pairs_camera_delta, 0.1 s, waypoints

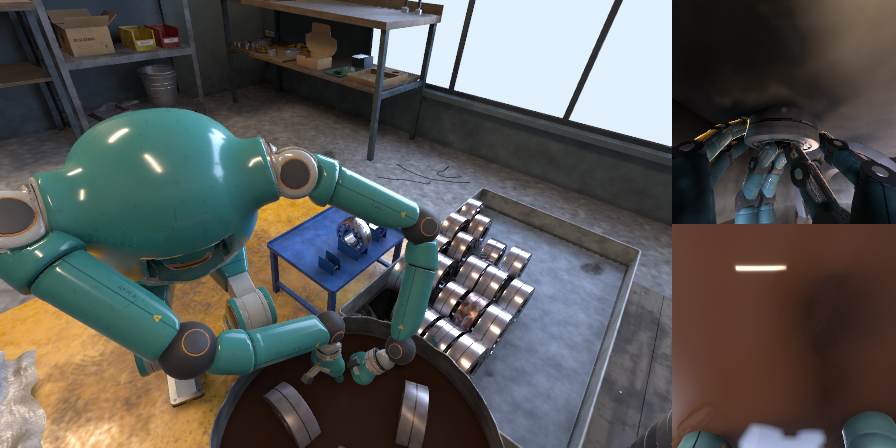R -22 419 923, -2 81 59, -78 -38 49, 7, tips 0 -10 144, 12 15 148, -12 13 148. L -19 430 936, -74 56 37, 7 61 -79, 72, tips 0 43 145, 12 -45 146, -12 -46 147. Base. Camera 1114, 5 -80 -60

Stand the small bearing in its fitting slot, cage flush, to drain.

R: position x=-5 y=+8 z=+6 rotation rx=-0.7 ry=+33.2 rz=+25.9 grip=+43 thumb thumb_x=+0 thumb_y=-32 thumb_z=+8 index index_x=+0 index_y=+2 index_z=+0 middle middle_x=+0 middle_y=+23 middle_z=+3 | L: position x=+2 y=+1 z=-1 rotation rx=-0.1 ry=-0.4 rz=-0.6 grip=-15 thumb thumb_x=+0 thumb_y=-46 thumb_z=-16 index index_x=+0 index_y=+38 index_z=-8 middle middle_x=+0 middle_y=+40 middle_z=-9 | base forward=-1 left=+0 turn_left=+0.0
